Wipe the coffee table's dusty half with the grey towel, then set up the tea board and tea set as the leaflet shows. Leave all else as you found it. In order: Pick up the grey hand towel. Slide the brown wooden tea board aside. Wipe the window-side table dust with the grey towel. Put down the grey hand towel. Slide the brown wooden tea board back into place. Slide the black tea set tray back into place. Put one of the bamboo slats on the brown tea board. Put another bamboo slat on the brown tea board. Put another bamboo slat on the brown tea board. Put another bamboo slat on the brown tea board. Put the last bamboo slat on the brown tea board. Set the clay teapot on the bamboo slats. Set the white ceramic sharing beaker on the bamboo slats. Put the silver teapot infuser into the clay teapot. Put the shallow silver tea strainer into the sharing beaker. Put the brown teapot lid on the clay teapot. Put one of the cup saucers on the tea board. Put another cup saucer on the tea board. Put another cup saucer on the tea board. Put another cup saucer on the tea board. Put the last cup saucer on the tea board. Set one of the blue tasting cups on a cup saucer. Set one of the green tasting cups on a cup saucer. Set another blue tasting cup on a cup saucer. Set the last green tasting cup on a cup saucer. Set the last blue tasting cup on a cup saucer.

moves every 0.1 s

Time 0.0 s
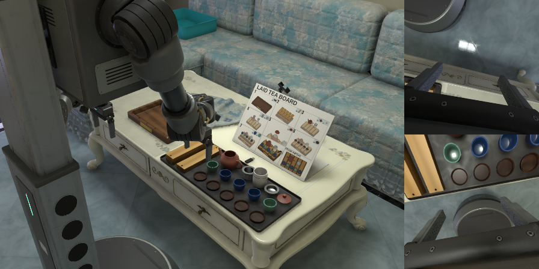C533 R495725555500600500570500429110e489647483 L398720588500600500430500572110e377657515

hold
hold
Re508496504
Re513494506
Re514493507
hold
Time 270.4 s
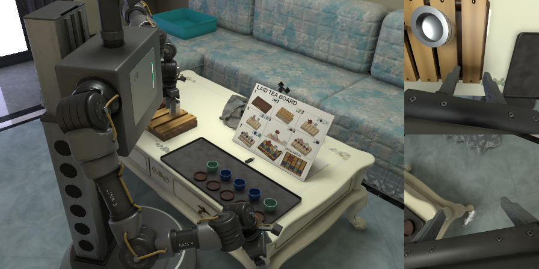C533 R552746447549587505493509401110e459707423 L462735656500600501551501414046e425618671

L521511447499505500500e543523511
L522511447500506500504e563519513
L522510448500506500500e589513508
L522510448500506500503e609512499
L520511447499506500500e611520486
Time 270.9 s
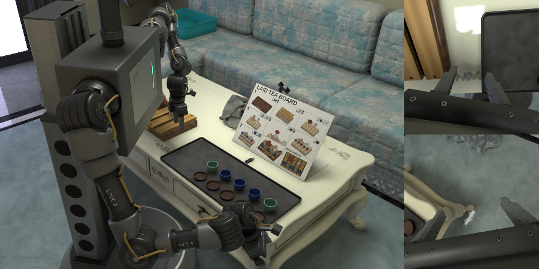C533 R552746447549587505493509401110e459707423 L473741630500600501542501409056e462627675

L521511446499506500504e601530474
L520511447499506500500e583539465
L521511446499505500503e573543458
L522511447500505500500e567545450
L522510447500506500504e561544442
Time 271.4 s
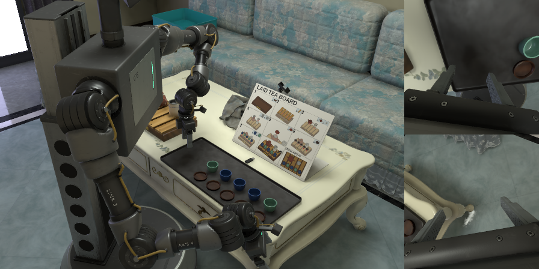C533 R552746447549587505493509401110e459707423 L484746603500600500533500406063e505646658

L522511446500506500500e561537432
L521511447500506500503e557527427
L521510449500505500500
L520509453501505500500
L515508462501504500500
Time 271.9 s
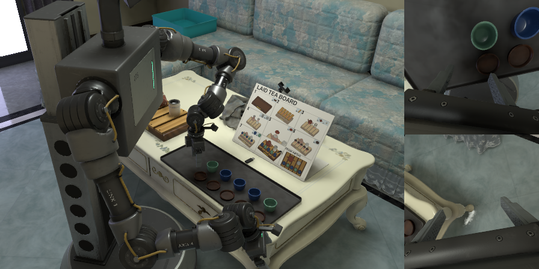C533 R552746447549587505493509401110e459707423 L495752577500600500523500403070e530659624

L511506472500503500500
L505503486
hold
hold
hold
hold
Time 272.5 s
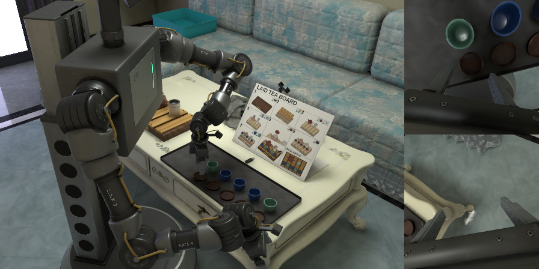C533 R552746447549587505493509401110e459707423 L497753569500600500521500402070e534660615

hold
L501500501
hold
hold
hold
L500512500
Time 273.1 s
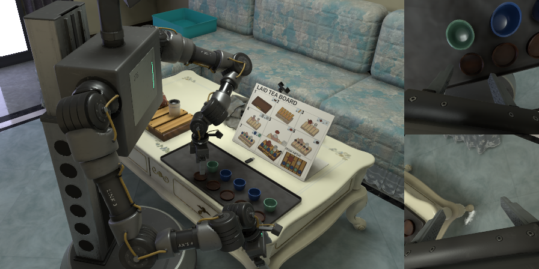C533 R552746447549587505493509401110e459707423 L498753570500600500521500402070e534660615

L500523500
L500529501
L500525501
L500516500
L500506500500500500485
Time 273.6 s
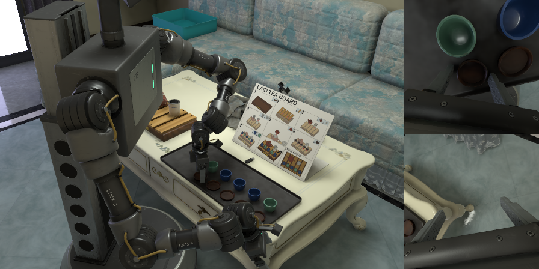C533 R552746447549587505493509401110e459707423 L498765570500600500521500402070e529667618

L500501499
hold
hold
L500499500
hold
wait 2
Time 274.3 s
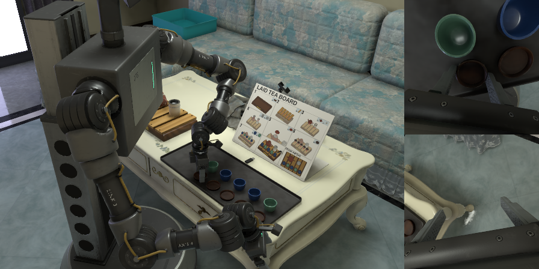C533 R552746447549587505493509401110e459707423 L498765570500600500521500402059e529667618

L499488502
L496476507e507485502
L487470520500499500500e502482515
L478473534500498500500e491484531
L471479544500496500500e476488550
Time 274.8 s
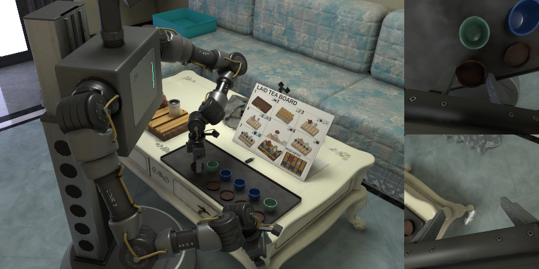C533 R552746447549587505493509401110e459707423 L493755577500600500522500402059e529661624

L468487548500495500500e460489563
L466493550500495501500e442487574
L466495550500496500500
L467496550500496500500
L467496551500496500500
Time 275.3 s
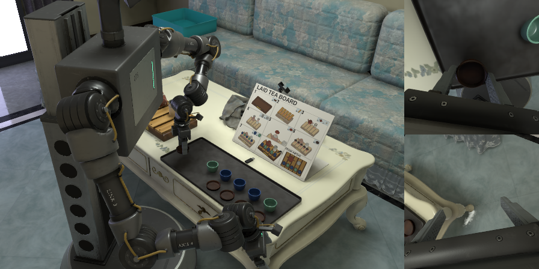C533 R552746447549587505493509401110e459707423 L476750601499600500530501405059e500653658

L468496551499496500500
L469496551499496499500
L470497552499496498500
L470497551500496499500
L469497551500496499500
